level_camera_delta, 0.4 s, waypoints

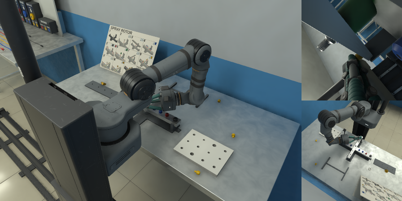R -91 652 820, -99 9 -9, 8 100 2, 3. Base. Camera 777, -1 61 79, 100 1 0

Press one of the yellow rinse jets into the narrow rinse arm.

R501514500501499498504 B500500500
